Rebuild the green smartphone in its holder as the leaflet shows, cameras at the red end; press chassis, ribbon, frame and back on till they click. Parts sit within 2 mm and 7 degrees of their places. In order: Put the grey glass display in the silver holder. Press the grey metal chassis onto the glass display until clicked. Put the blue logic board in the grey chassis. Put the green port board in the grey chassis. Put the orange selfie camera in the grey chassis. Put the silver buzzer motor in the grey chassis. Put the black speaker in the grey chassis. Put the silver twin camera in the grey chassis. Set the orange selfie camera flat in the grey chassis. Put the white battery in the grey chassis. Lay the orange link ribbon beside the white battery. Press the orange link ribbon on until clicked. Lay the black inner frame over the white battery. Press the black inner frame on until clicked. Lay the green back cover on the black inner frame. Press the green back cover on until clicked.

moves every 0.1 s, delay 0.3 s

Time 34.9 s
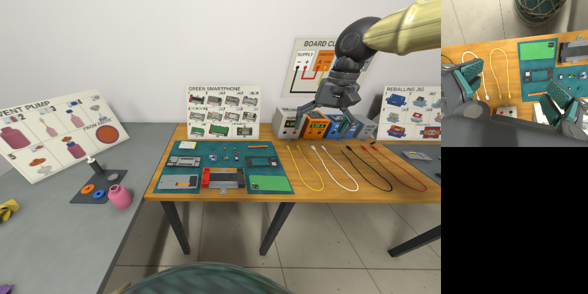C539 R577565347500600500409500540112e626481240 E523538

hold
B500500505
B500500516
B500500532
R498500501 B500500546
R497500502 B500500558
B500500566
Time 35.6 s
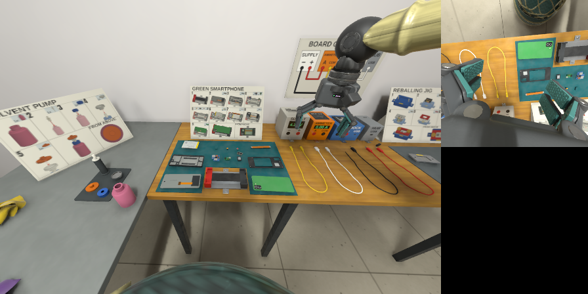C539 R577565347500600500409500540112e627481239 E523538

B500500570
B500500569
B500500564
B500500556
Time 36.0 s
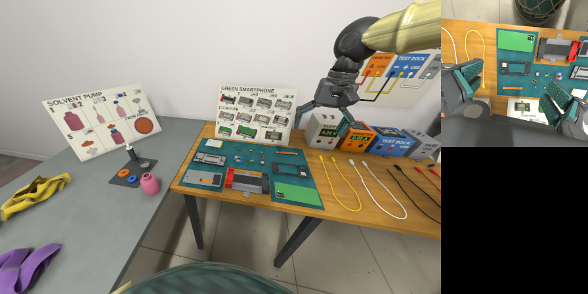C539 R577565347500600500409500540112e627481237 E523538

B500500544
B500500529
R501500499 B500500513
R502500498
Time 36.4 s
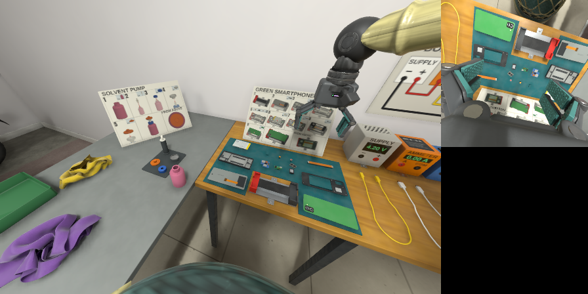C539 R577565347500600500409500540112e627481238 E523538

hold
hold
hold
E499500
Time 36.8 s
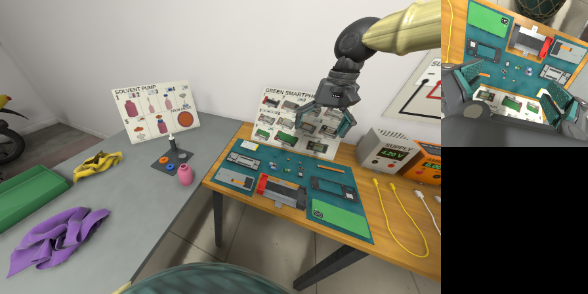C539 R577566347500600500409500540112e626481240 E523538

E484503
E456508
E426513
E409516
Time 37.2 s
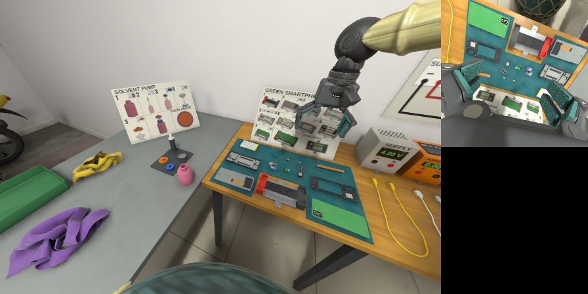C539 R577566347500600500408500540112e626481241 E523538

E414516
E440511
hold
hold
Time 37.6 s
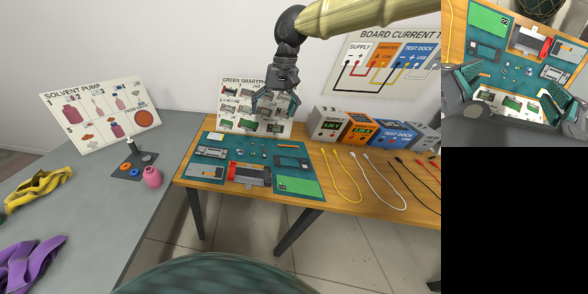C542 R537564365500600500401500511112e615480278 E506541

hold
R499500500
hold
hold
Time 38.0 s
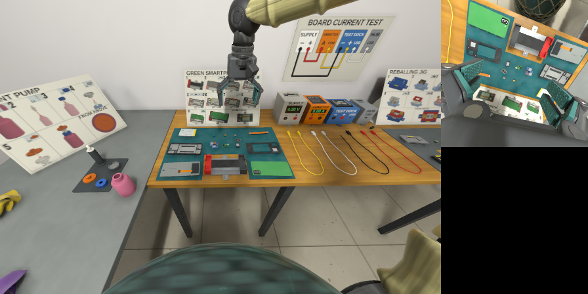C543 R514563370500600500400500496112e606479296 E497543

R498507496500493500500
R496515493500485500494
R493526489500475500500
R490534485500467500491e510520520
R489541481500460500500e511525525
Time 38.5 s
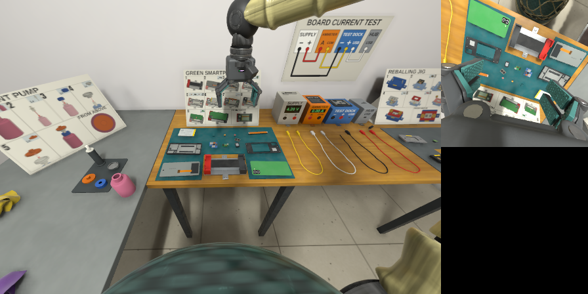C543 R513566369500600500401500488112e606480297 E497543

R488545480500456500494e509527526
R487547479500455500500e506528527
R487546479500455500495e503528527
R489542481500459501500e501525525
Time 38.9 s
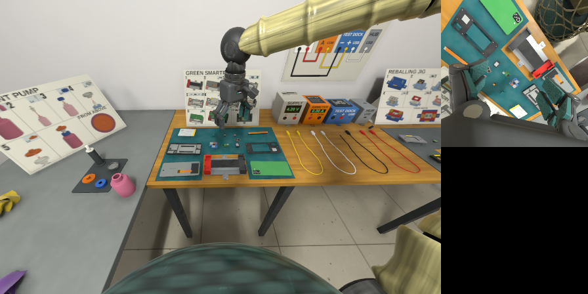C543 R509581362500600500420500440098e609487305 E497543

R490537483500464501500e499523522
R492528486500472500500e498518517
R494519490500481500500
R496511494500489501500
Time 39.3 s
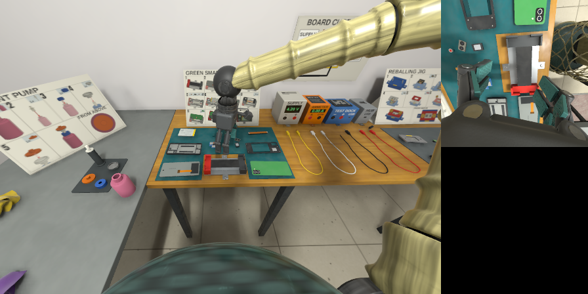C543 R504601353500600500473500404090e610499316 E497543

R498507497499494501497
R499503499499497500500
hold
hold
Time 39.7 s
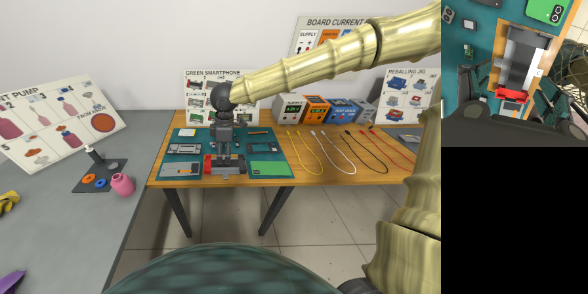C543 R502608349500600500499500400090e609504322 E497543

hold
hold
hold
hold
hold
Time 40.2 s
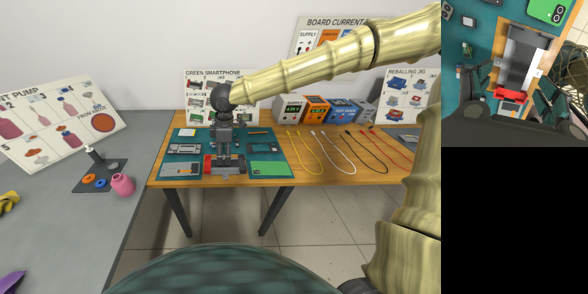C543 R501609349500600500501500400087e609505323 E497543

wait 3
R491501498
R480502496
R467503494e469496514
R458504492501499500500e461496517
R454506491e455496517
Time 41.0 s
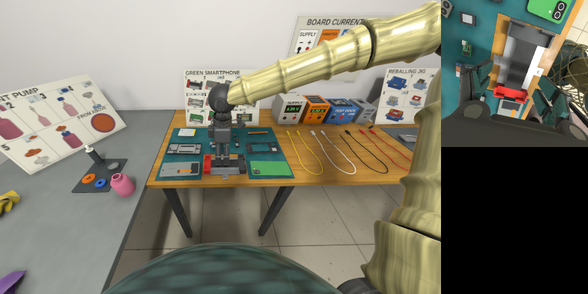C543 R499609349500600500500500400087e607505323 E497543

R451506491500499500500e452496515
R450505491500498501500e451499514
R450505491500498501500e452501513
R455506491e456502511
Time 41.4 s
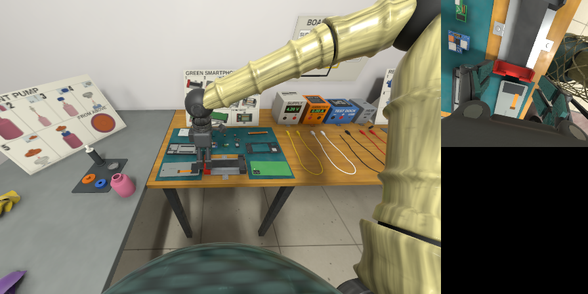C543 R481611346501600500501500400087e591503330 E497543

R462506493e463502508
R474506495500499501500
R486506497
R494505499
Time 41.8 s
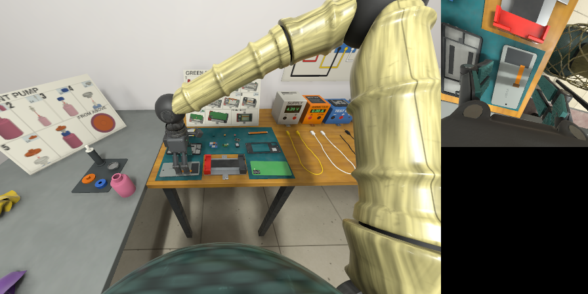C543 R461614342501600500503500400087e570502335 E497543

R499503500
R500502500
hold
hold
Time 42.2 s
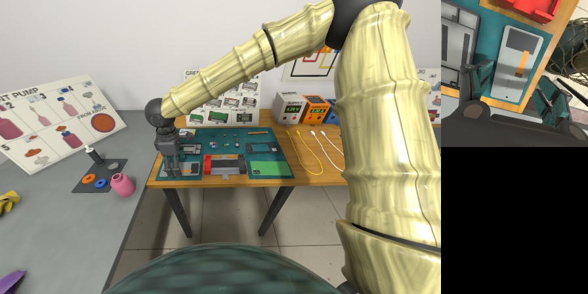C543 R455616341500600500504500400087e562503337 E497543

hold
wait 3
R503505503
R506511505
R505513504
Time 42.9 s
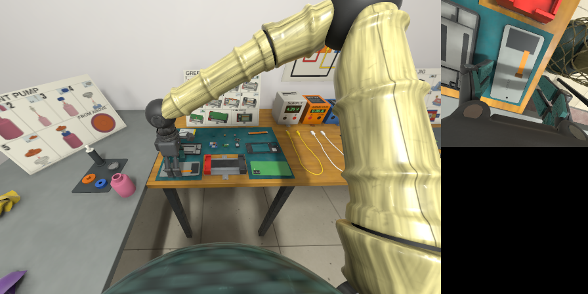C543 R455616341500600500504500400087e562504337 E497543

R502510501
R500507500
R500504500
Re501504502
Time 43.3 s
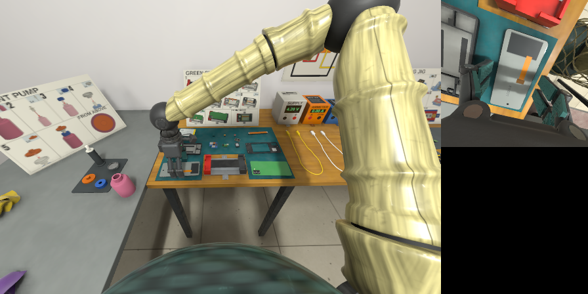C543 R457620343500600500504500400087e562505338 E497543

hold
hold
hold
R499500500500500500483
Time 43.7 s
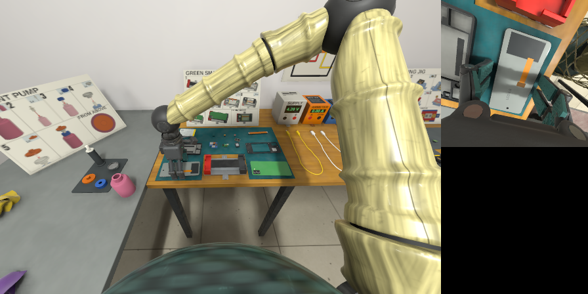C543 R457622343500600500504500400087e562506339 E497543

hold
hold
hold
hold
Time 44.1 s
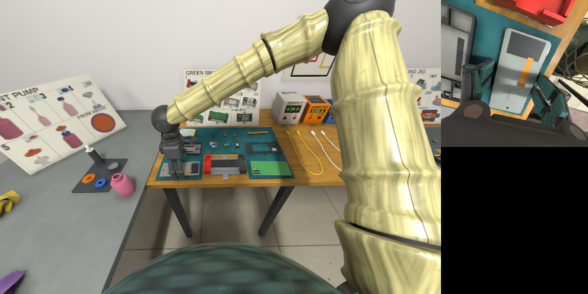C543 R457622343500600500504500400076e562506339 E497543

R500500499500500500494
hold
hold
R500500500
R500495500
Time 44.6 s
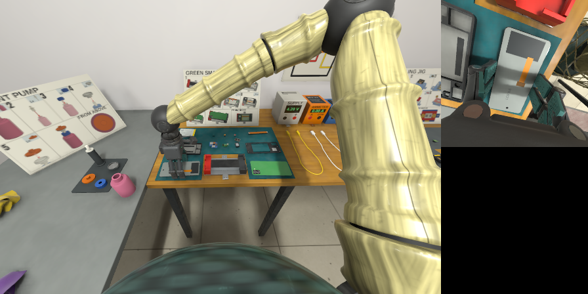C543 R457622343500600500504500400074e562506339 E497543

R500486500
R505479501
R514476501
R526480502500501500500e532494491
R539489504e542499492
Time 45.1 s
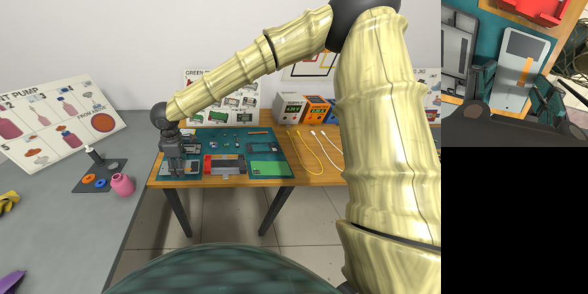C543 R457618343500600500504500400075e563505338 E497543

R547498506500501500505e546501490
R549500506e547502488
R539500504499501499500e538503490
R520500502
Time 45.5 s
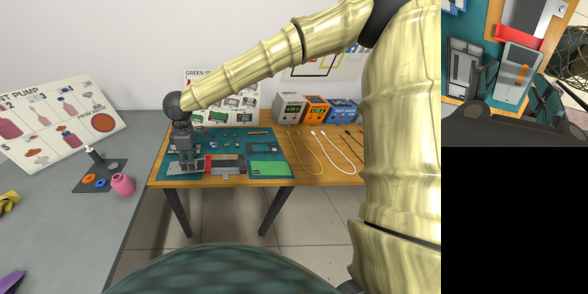C543 R470612344499600500503501400069e576502334 E497543

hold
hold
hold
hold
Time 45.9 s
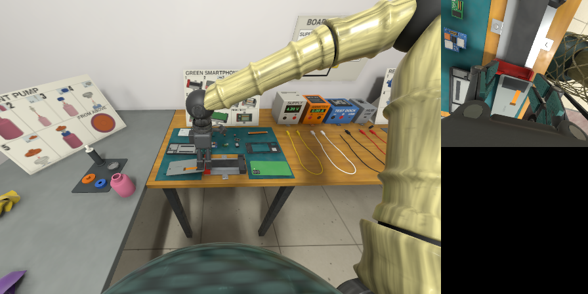C543 R483612345499600500502500400070e591503330 E497543

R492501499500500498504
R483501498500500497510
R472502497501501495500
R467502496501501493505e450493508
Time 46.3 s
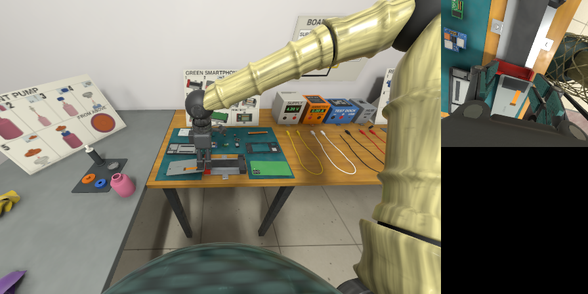C543 R483612345500600500502500400070e591503330 E497543

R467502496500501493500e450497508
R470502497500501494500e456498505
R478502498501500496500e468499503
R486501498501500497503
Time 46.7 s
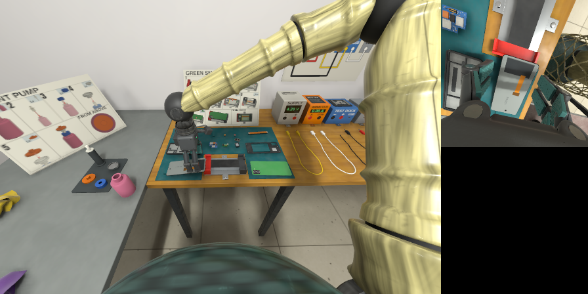C543 R471613344509600500501500400085e575500333 E497543

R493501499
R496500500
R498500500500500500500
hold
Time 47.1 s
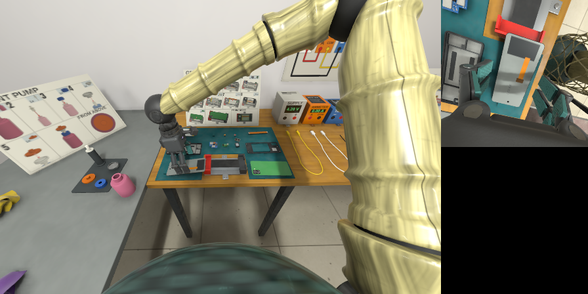C543 R463613343515599501500500400088e560499334 E497543

hold
hold
hold
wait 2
R501506500
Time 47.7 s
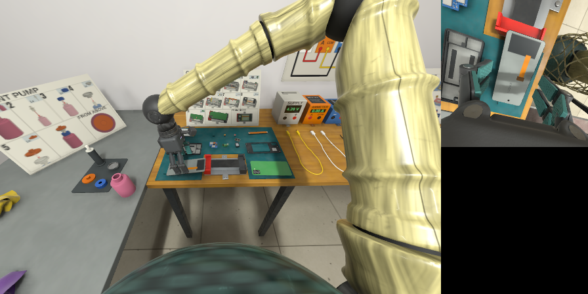C543 R462613343515599501500501400088e559499334 E497543

R502511500
R502512500
R502510500
R501506499
R500504499
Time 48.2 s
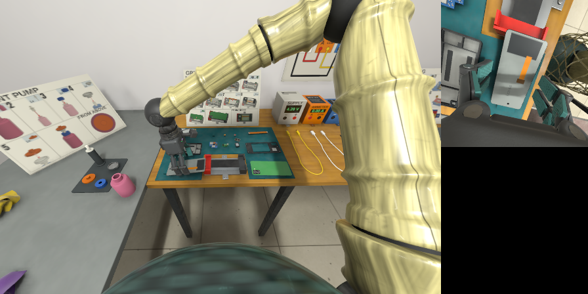C543 R463616343515599500500500400088e558500335 E497543

hold
hold
R501499500500500500480
hold
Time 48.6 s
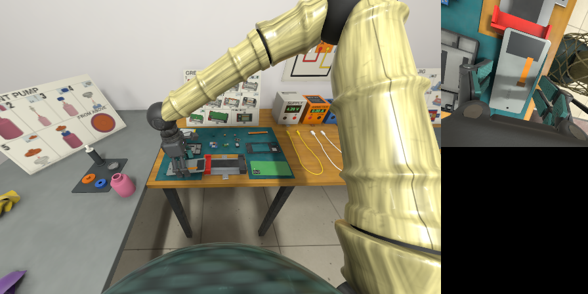C543 R463619343515599501500501400088e557501336 E497543

R500500500
hold
hold
hold
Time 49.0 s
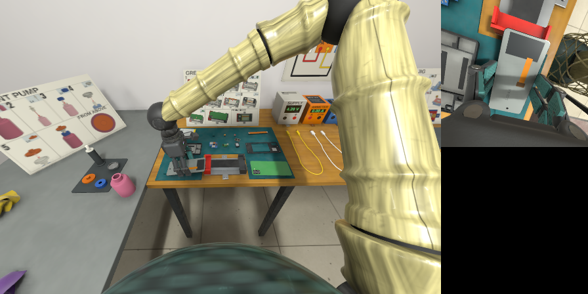C543 R463619343515599501500501400075e558501336 E497543

R500491500500500500490e505498499
R503483500e512495496
R517481502500500502500e528494493
R533486503500500504500e544496491
R544492505500500505500e556500491
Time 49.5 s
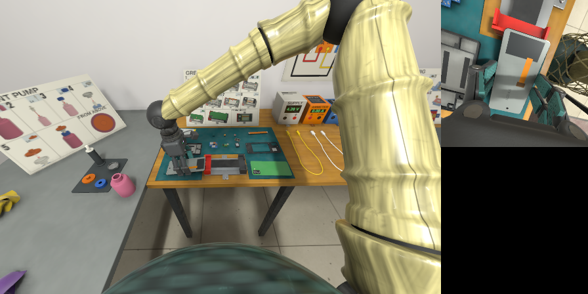C543 R463617343515599500500500400074e559501335 E497543

R548497505499500505500e560505490
R549499505499500505500e561508487
R549500505499500504500e559510485
R544501504500500504500e552511485
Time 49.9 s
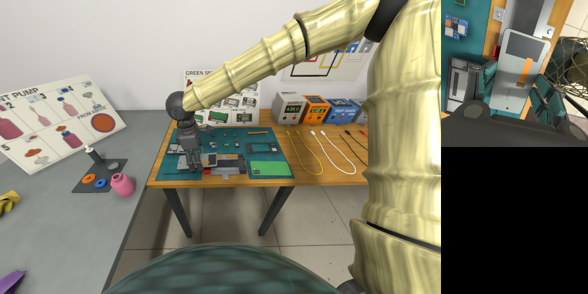C543 R478612345509600501501501400074e576499332 E497543

R536502504500500503500e543511487
R524503503500500502500
R513505502
R505505500
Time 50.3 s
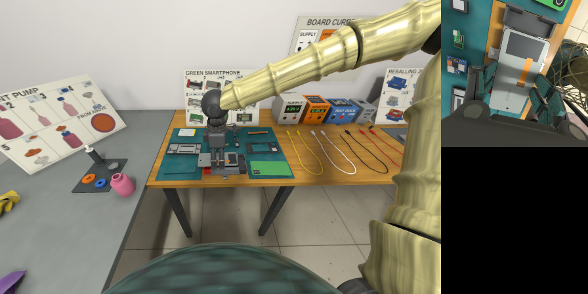C543 R498612347501600500501500400074e602504326 E497543

R501504500
hold
hold
hold
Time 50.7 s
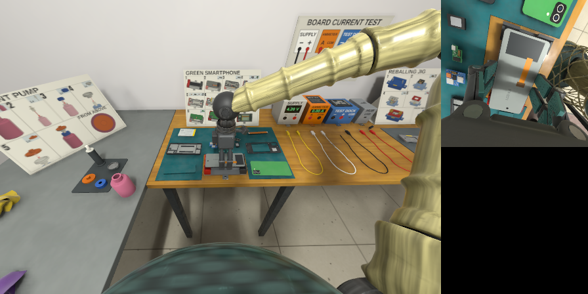C543 R504614347500600500501500400074e610506323 E497543

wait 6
R500503500499500500500
R500506500
R499507500499500500500
R499506499499500500500
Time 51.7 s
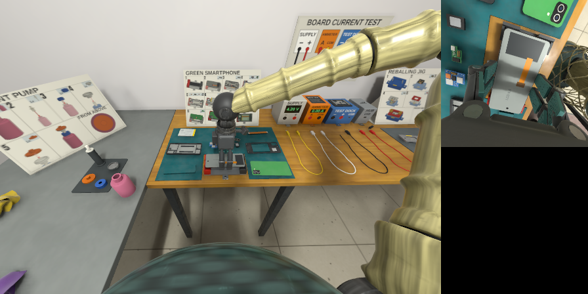C543 R503614347500600500501500400074e610506323 E497543

R500506499
R500507500499500499500
R500506500
hold
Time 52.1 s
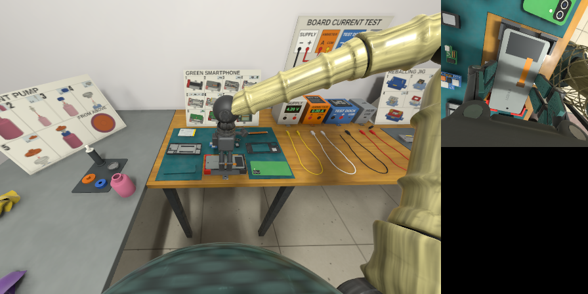C543 R503617347500600498500498400074e609508325 E497543

R500501499
hold
R499501500499499500500
hold
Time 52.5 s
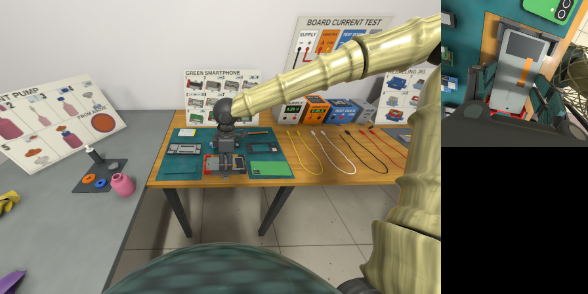C543 R504619347501600498500498400074e608508326 E497543

hold
R500501500500500500512
hold
hold
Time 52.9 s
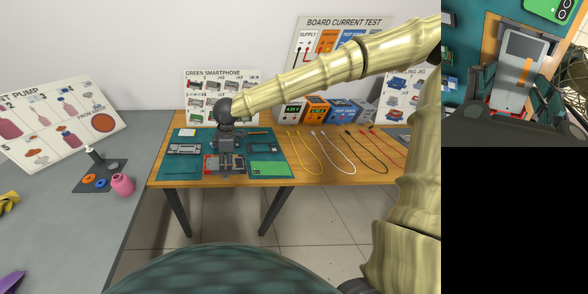C543 R504619347501600497501497400074e608508326 E497543

hold
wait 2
R497492501e501500499
R492484503e498497499
R480485510e484495506
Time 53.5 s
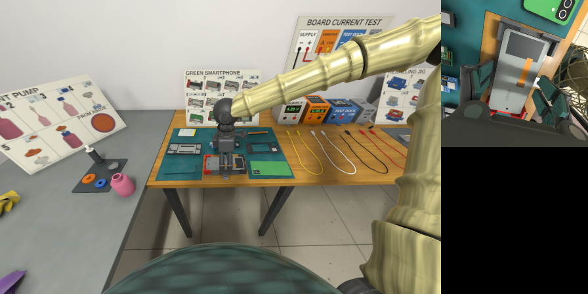C543 R504619347501600497501497400087e608508326 E497543

R467491517500501500500e469496514
R458497522e460499518
R456500522501501500500e458502519
R456500523e458503518
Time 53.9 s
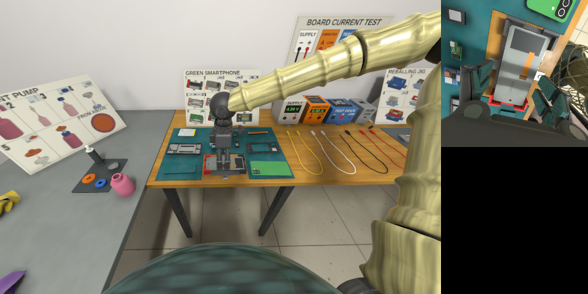C543 R499614349500600497501497400087e605507327 E497543

R455500523501501501500e458504517
R455500523501501501500e459505515
R456500523502501501500e460506513
R461501520e464507511
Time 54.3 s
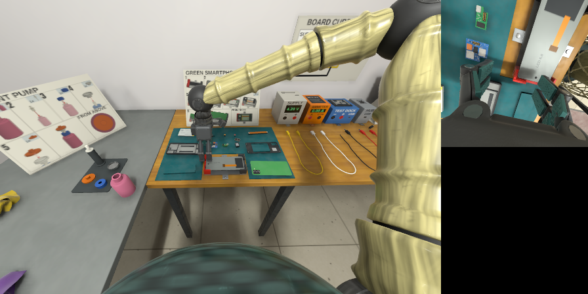C543 R481613359501600498499498400087e587507335 E497543

R468501517e471506509
R478502512e480505506
R486502507501501501500e488503503
R493503503
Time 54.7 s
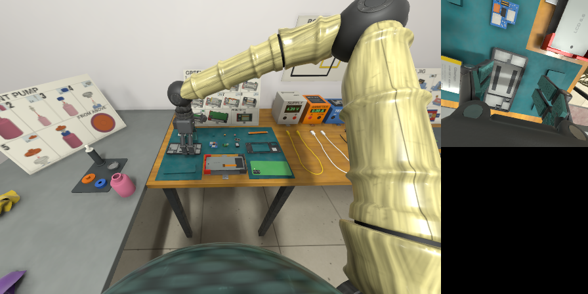C543 R463613369501600499498499400087e570510341 E497543

R498502501
R500502500
hold
hold
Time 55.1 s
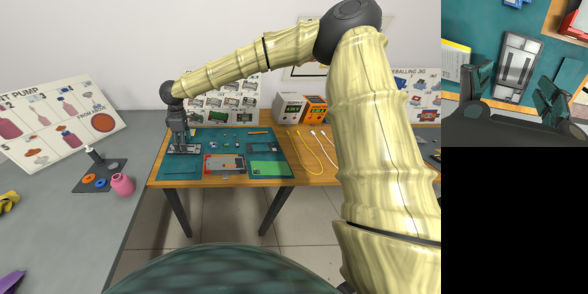C543 R456615373500600499497499400087e563512343 E497543

hold
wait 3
R500506500
R500512500
R500513500
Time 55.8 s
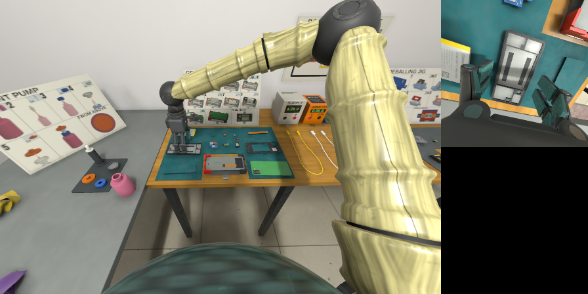C543 R456615373500600500497500400087e563512343 E497543

R500510500
R500507500
R500504500
hold
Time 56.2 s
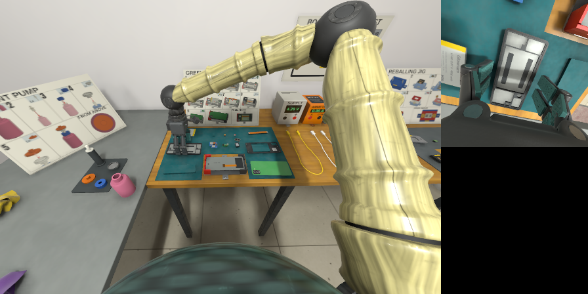C543 R456619373500600499497499400087e562513344 E497543

hold
R500500500500500500478
hold
hold
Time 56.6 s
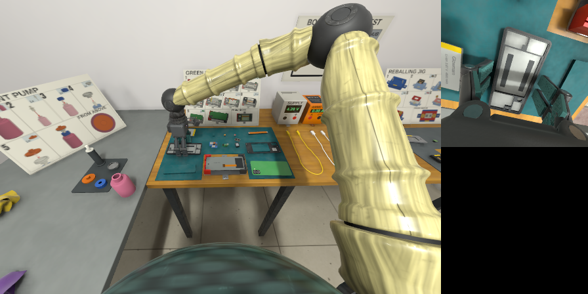C543 R456621373500600499497499400087e562514344 E497543

hold
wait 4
R500489500e503498499
R502479499e507493496
R512476493e516488491
